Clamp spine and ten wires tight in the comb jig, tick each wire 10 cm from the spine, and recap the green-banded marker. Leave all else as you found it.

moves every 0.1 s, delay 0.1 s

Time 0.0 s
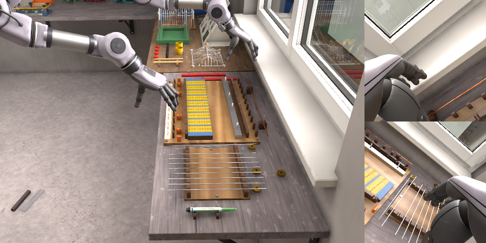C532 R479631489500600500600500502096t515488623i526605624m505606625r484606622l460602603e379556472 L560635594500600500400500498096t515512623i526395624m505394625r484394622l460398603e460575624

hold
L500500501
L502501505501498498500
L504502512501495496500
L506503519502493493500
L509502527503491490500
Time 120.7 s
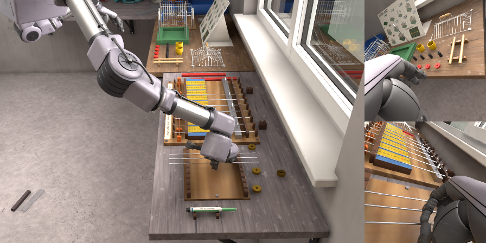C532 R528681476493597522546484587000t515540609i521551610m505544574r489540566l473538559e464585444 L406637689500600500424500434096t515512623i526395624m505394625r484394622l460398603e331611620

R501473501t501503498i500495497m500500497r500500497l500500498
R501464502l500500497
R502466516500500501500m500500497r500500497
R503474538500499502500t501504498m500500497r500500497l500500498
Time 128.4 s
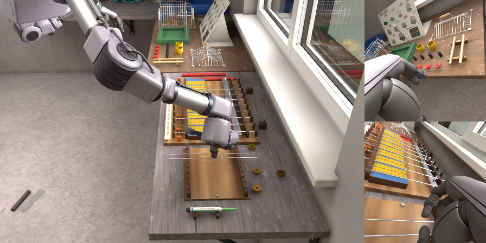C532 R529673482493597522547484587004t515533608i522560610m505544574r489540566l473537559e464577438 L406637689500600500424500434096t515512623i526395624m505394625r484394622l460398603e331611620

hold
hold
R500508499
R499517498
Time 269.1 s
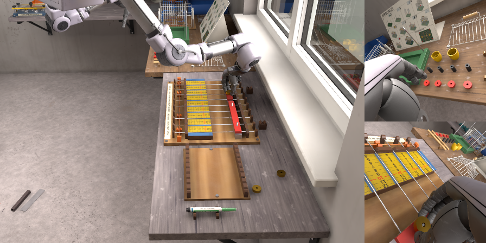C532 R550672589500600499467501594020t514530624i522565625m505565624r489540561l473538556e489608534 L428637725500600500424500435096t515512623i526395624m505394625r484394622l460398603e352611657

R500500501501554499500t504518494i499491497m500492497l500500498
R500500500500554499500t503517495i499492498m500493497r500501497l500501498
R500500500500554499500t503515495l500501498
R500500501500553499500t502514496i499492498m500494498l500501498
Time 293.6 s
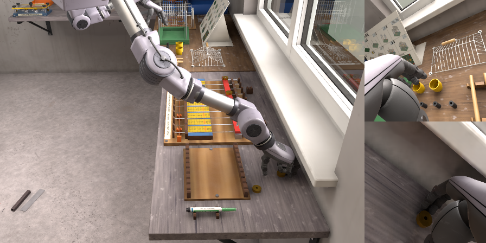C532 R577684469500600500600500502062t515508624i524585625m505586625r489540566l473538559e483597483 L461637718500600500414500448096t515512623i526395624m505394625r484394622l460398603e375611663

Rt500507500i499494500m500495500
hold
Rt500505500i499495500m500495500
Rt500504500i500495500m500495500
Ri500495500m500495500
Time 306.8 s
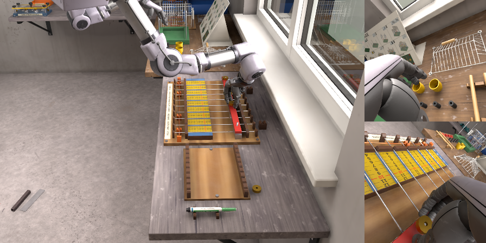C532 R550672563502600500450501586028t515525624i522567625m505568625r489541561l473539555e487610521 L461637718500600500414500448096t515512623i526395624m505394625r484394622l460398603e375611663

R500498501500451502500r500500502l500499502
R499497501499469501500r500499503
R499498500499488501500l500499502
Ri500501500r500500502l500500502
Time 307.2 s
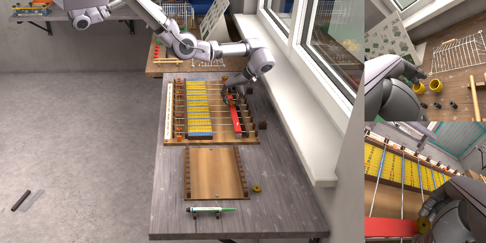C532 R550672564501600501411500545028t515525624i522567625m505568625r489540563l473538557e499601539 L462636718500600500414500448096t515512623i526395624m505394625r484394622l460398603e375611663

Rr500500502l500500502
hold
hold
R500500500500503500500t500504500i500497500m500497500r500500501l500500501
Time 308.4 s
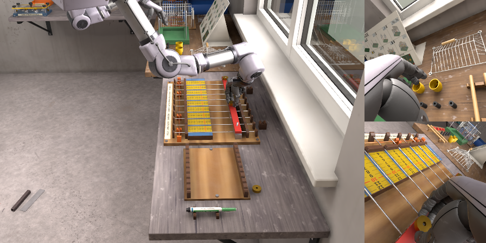C532 R550672563499600499478501597019t513531624i522565625m505564624r489540563l473538557e486610519 L461637718500600500414500448096t515512623i526395624m505394625r484394622l460398603e375611663

R499500500501554499500t504517495r500500497l500500498
R499500501500553499500t504516495i499490497r500501497l500500498
R499500500500553499500t504515496i499491498m500493498l500501498
R499500500500552499500t504514496m500494498r500501497l500501498
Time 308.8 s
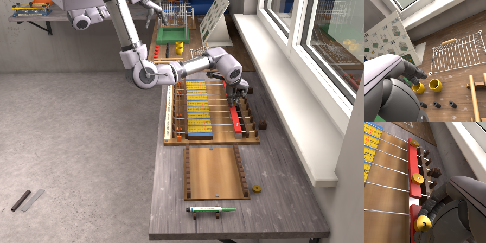C532 R550672563499600499555501584019t514531624i522565625m505564624r488541559l473538554e467616512 L461637718500600500414500448096t515512623i526395624m505394625r484394622l460398603e375611663

R500500500500552499500r500501498l500501498
R500500500499552499500t503512496l500501498
R500500500499554499500t502511497i499492498m500495499r500501499
R500500500499553499500t501510497m500496499r500501499l500501499
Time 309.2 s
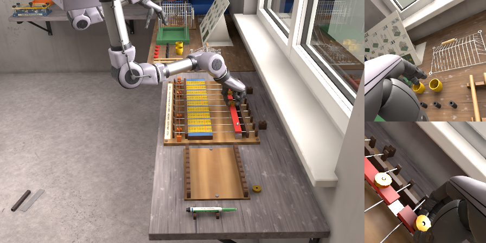C532 R550672563499600501598501521019t516531624i522566625m505563624r488542556l472539551e452620524 L461636718500600500414500448096t515512623i526395624m505394625r484394622l460398603e375611663

R500500500498553500500i499493498m500497499
R500500500498553500500t501509498
R500500500499553500500m500498499
R500500500499554500500t501509498i500494498
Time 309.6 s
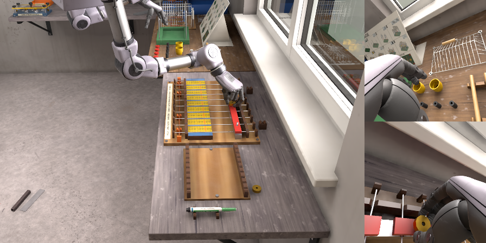C532 R550672564500600501584501446020t515530624i522565625m505563625r488543556l472540551e453620542 L461636718500600500414500448096t515512623i526395624m505394625r484394622l460398603e375611663

R500500499499553500500
R501500499499552500500
R501500499500553500500
R500499499500552500500t502512497
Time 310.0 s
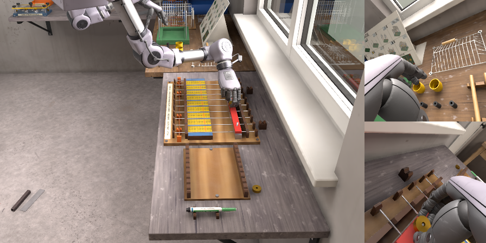C532 R550672564500600500521500402020t514529624i522565625m505563624r488543556l472540551e468614554 L461636718500600500414500448096t515512623i526395624m505394625r484394622l460398603e375611663

R500499499500550501500m500497499
R500499498500531501500
R500499498500511501500
Rt503512497m500498499
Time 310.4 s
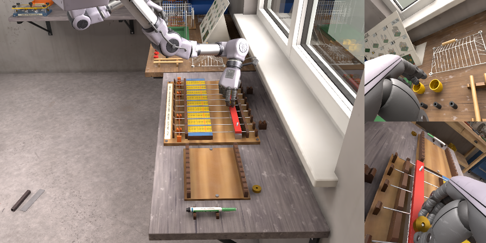C532 R550672564500600500465500406020t514529624i522565625m505563624r488543556l472540551e484605560 L462636718500600500414500448096t515512623i526395624m505394625r484394622l460398603e375611663

hold
R500500498500499500500t502509498i500496500m500499500
R500500498500496500500t501503499i500499500
R500500498500492500500t500499500i500501500m500501500
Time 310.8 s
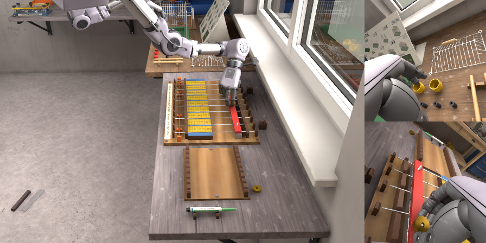C532 R550672564500600500465499406020t515528625i522565625m505562625r488543556l472540551e485604560 L461636718500600500414500448096t515512623i526395624m505394625r484394622l460398603e375611663

R500501499501483500500
R500501499501472500500i500502500m500502500
R500501500501460500500t500500499m500502500
R500501500500452499500t500499500i500502500m500502500
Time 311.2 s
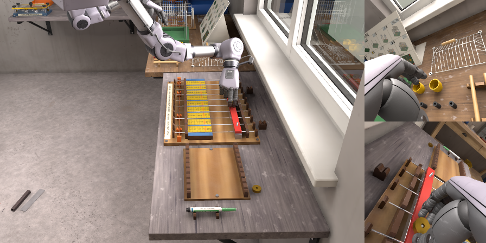C532 R550672564499600500495500400024t515526625i522566625m505564624r488543556l472540551e479608558 L462636718500600500414500448096t515512623i526395624m505394625r484394622l460398603e375611663

R499501499500448499500i500501500
R499501499500446500500i500499500m500501500
R500500500500446500500i500499500m500502500r500499503l500499502
R500500500501446499500i500501500r500499505l500499504
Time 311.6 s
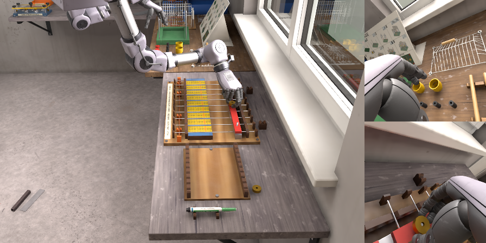C532 R550672564499600499566500425026t515525625i522567625m505566624r488543556l472540551e461617550 L461637718500600500414500448096t515512623i526395624m505394625r484394622l460398603e375611663

R500500500501448499500i500501500r500499505l500499504
R500499500501447499500r500499504l500499504
R500499500501447499500m500501501r500499503
R501499500501447499500r500499502l500499502
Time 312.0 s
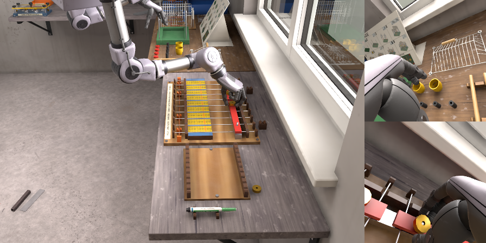C532 R550672564499600499600501494028t515525625i522568625m505567624r488541561l473539556e451621536 L461637718500600500414500448096t515512623i526395624m505394625r484394622l460398603e375611663

R500499500501447500500
R500499501501446500500
R501498501502446500500r500500501
R500499501502447501500
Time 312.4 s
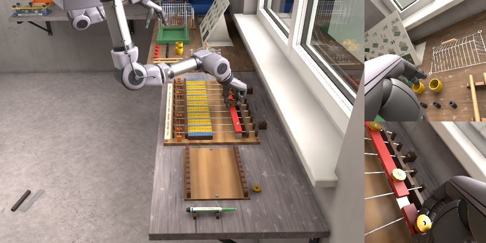C532 R550672563500600498575501566028t515525625i522569625m505568625r489540563l473538557e456620519 L461637718500600500414500448096t515512623i526395624m505394625r484394622l460398603e375611663

R500499500501447501500
R501498500501447500500l500500501
R500498501502446501500r500500501
R500499501501447501500
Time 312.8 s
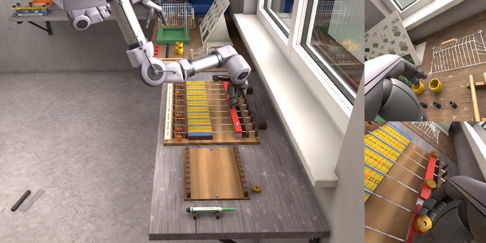C532 R550672563501600499506501600028t515525625i522568625m505568625r489541564l473538558e474614512 L461637718500600500414500448096t515512623i526395624m505394625r484394622l460398603e375611663

R501499501501447501500
R501499501501447501500r500500501l500500501
R501498501500447501500
R500498501500451501500
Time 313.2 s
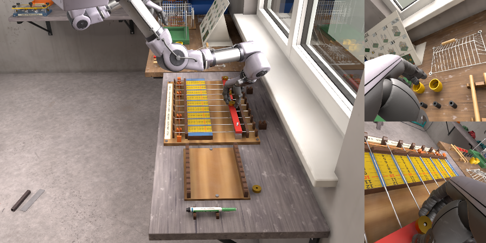C532 R550672563501600500433501574028t515525625i522568625m505568626r489541565l473538558e492607526 L461637718500600500414500448096t515512623i526395624m505394625r484394622l460398603e375611663

R499498502500469501500
hold
hold
R500500499500500500500
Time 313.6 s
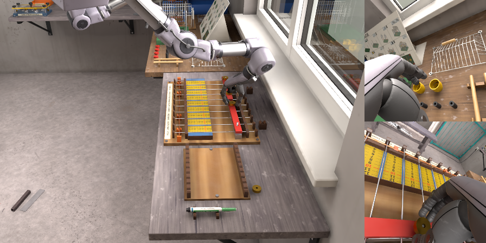C532 R550672564500600500411500545028t515525625i522568625m505568626r489541565l473538559e499601540 L461637718500600500414500448096t515512623i526395624m505394625r484394622l460398603e375611663

Rt500503500i500499500m500498500r500500501l500500501
R500500500500503500500t500505500i500496500m500495500
R500501500500507500500t501509498m500496499r500499500l500499500
R500501500500516500500t502519494i499493498m500492497r500500497l500500497
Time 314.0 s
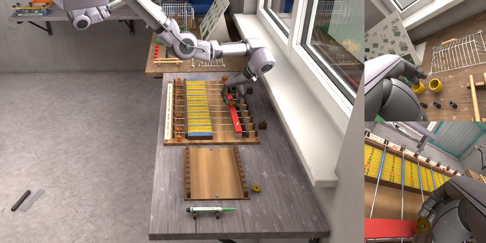C532 R550672564500600500412500548024t515527625i522566625m505565626r489540566l473538560e499601539 L461636718500600500414500448096t515512623i526395624m505394625r484394622l460398603e375611663

R499501500500527500500t502520493i499493497m500493496
R499501500500539500500t501512497i500496499m500495498r500500497
R499500501500548500500t501512497i500496499m500495498r500500497l500500498
R499500501501552499500t502517495i499493498m500492497l500500498
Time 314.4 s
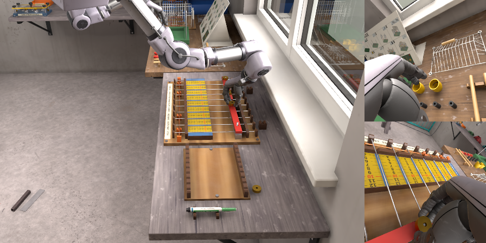C532 R550672563500600499443501582020t514530624i522565625m505565625r489540563l473538557e493606529 L461636718500600500414500448096t515512623i526395624m505394625r484394622l460398603e375611663

R500500501501552499500r500500497l500500498
R500500501501553499500i499492498m500490497r500501497l500500498
R500500501501553499500m500491497l500501498
R501500500501553499500t503516495r500501497l500501498
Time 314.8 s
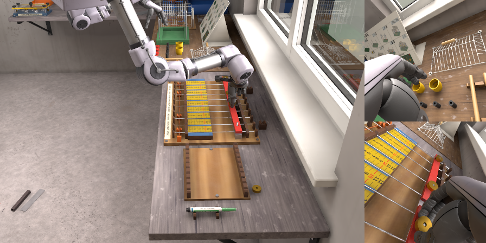C532 R550672563500600499518501598019t514530624i522564625m505565625r488541559l473538554e476613513 L461637718500600500414500448096t515512623i526395624m505394625r484394622l460398603e375611663

R501500500500553499500i499493498l500501498
R501500500500553499500t502515496m500492497r500501498l500501498
R501500500500552500500t501514496i499493498m500493497
R501500499499553500500t501513496i500494498r500501499l500501499
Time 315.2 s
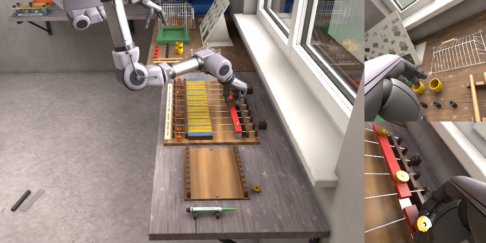C532 R550672564499600501582500557020t515530624i522565625m505565625r488542556l472539552e458619516 L461636718500600500414500448096t515512623i526395624m505394625r484394622l460398603e375611663

R501500499499552499500m500493498
R501500498499553499500t501510497i500495499m500494498
R500500498499552500500t501512497i500494499
R500500498498552500500t501513496m500493497
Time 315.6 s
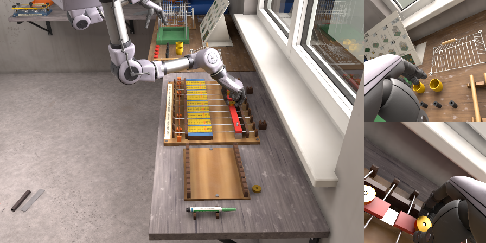C532 R550672564500600501598501482020t515530624i522565625m505565625r488543556l472540551e450621534 L461636718500600500414500448096t515512623i526395624m505394625r484394622l460398603e375611663

R500500498498552500500
R500500498499554500500t500513497m500494498
R500500498499554500500
R499500498499553500500
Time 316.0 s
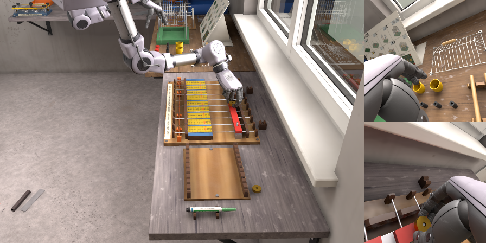C532 R550672564500600501557500418020t516529624i522564625m505564625r488543556l472540551e459618549 L462636718500600500414500448096t515512623i526395624m505394625r484394622l460398603e375611663

R499500498500553500500t500512496i500495498m500495498
R499500498500553501500t500511497i500496498
R498500498500550501500t500509498i500497499m500496499
R498499498499531501500t500511497
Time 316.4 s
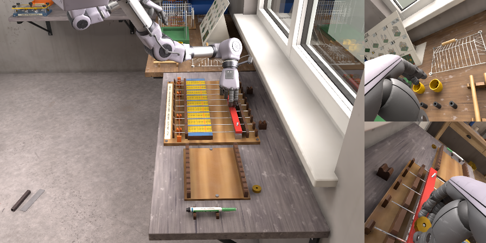C532 R550672564501600500482501402020t515529624i522564624m505564625r488543556l472540551e478609558 L462636718500600500414500448096t515512623i526395624m505394625r484394622l460398603e375611663

R498499499499511501500t501514496i500495499m500495498
R498500499i500496499
Rt501513496
R499500500500500500500t501512497i500497499m500496499
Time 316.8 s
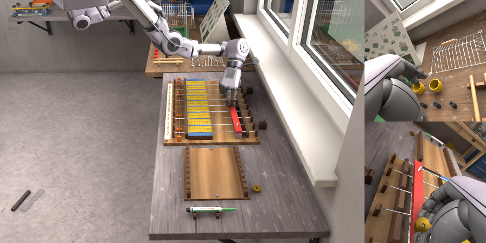C532 R550672564500600499464499407020t514528624i522564625m505564625r488543556l472540551e486604560 L462636718500600500414500448096t515512623i526395624m505394625r484394622l460398603e375611663

hold
hold
hold
R499500499501496500500t501511497m500497498
R498500499501491500500t500504499i500499500m500499499
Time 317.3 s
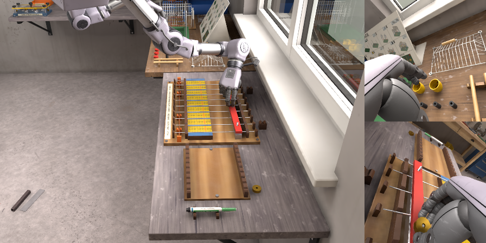C532 R550672564500600499463499407021t514528624i522564625m505564625r488543556l472540551e486604560 L462636718500600500414500448096t515512623i526395624m505394625r484394622l460398603e375611663

R498501499501482500500t500499500i500501500m500501500
R499501499500472500500
R499501500500460500500t499500500i500501500
R499501500500451500500t499500500i500502500m500502500
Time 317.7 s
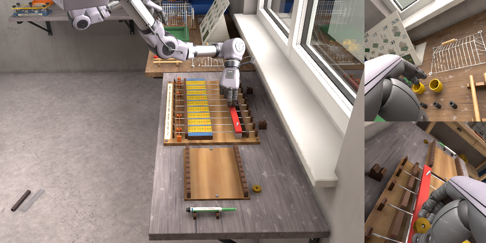C532 R550672564500600500487500401024t515526625i522564625m505564625r488543556l472540551e480608559 L462636718500600500414500448096t515512623i526395624m505394625r484394622l460398603e375611663

R499500500500446500500t500499500i500502500m500503500
R499499500501445499500
R500499500501446499500
R500499499500447499500
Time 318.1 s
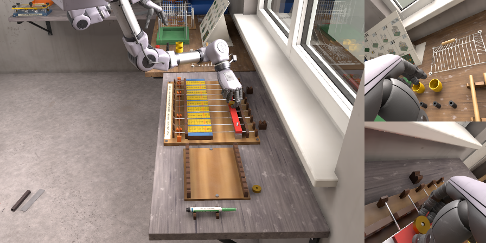C532 R550672564499600500558501419027t514525625i522567625m505567625r488543556l472540551e461617550 L461637718500600500414500448096t515512623i526395624m505394625r484394622l460398603e375611663

R501499500500446499500
R500498500501445498500
R500498500501446498500
R500498500501445499500
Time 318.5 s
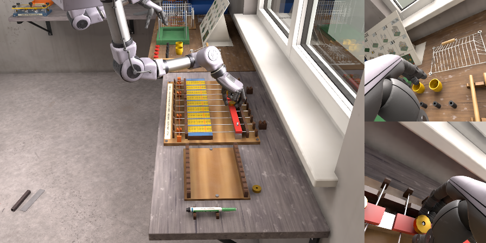C532 R550672564498600500598501483028t515525625i522568625m505567625r488543556l472540551e451620536 L461637718500600500414500448096t515512623i526395624m505394625r484394622l460398603e375611663

R501497500501447499500
R500497501501446499500
R500498501501446499500
R500498501501447499500i500497499
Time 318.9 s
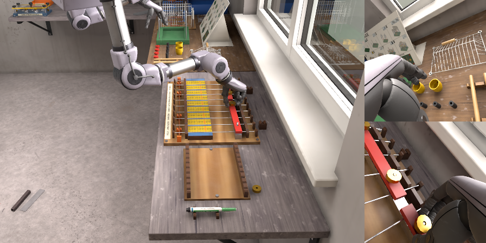C532 R550672563499600499581502558029t515525625i522570625m505567625r488543556l472540551e457619519 L461637718500600500414500448096t515512623i526395624m505394625r484394622l460398603e375611663

R500498500501445499500r500500501l500500501
R500498500502445500500i500499500
R500498500502445500500
R501498501501446500500
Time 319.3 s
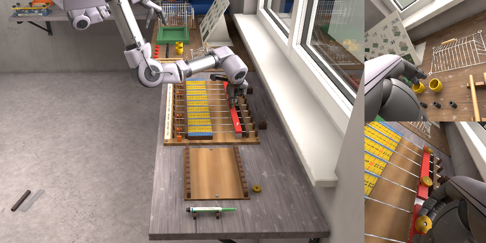C532 R550672563499600499517501599028t515525625i522567624m505568625r488543556l472540552e474614512 L461637718500600500414500448096t515512623i526395624m505394625r484394622l460398603e375611663

R501499501501446500500r500499501l500499500
R501499501501445500500
R501499501501447500500r500499503l500499502
R500499501500451500500i500501500r500499505l500499504
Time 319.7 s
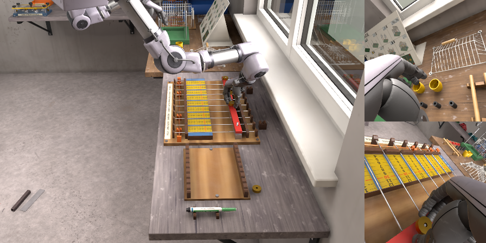C532 R550672563500600500441500581027t515525625i522567625m505568625r488542557l472539552e492607526 L461637718500600500414500448096t515512623i526395624m505394625r484394622l460398603e375611663

R500498502500468500500r500499506l500499505
Rr500499505l500499505
Rr500499504
hold
